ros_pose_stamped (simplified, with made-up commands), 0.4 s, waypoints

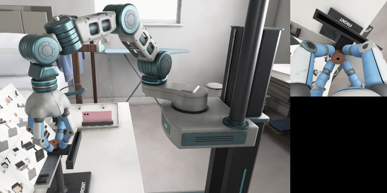R 531 263 194, 0 1 -100, 21 98 1, 28, tips 0 -25 155, 25 0 157, 0 22 155, -24 0 157. Base. Camera 324 803 533, -9 -93 -35, -100 9 2
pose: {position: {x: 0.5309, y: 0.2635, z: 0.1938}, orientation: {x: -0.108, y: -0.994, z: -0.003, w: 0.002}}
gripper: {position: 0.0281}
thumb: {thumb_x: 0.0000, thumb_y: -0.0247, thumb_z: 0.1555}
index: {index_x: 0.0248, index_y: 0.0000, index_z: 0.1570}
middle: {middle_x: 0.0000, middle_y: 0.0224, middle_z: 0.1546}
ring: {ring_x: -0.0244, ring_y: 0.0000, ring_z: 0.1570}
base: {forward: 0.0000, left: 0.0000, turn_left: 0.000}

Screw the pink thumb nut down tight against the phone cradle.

pose: {position: {x: 0.5308, y: 0.2638, z: 0.1945}, orientation: {x: 0.338, y: -0.941, z: -0.002, w: 0.000}}
gripper: {position: 0.0130}
thumb: {thumb_x: 0.0000, thumb_y: -0.0242, thumb_z: 0.1553}
index: {index_x: 0.0242, index_y: 0.0000, index_z: 0.1568}
middle: {middle_x: 0.0000, middle_y: 0.0188, middle_z: 0.1530}
ring: {ring_x: -0.0219, ring_y: 0.0000, ring_z: 0.1561}
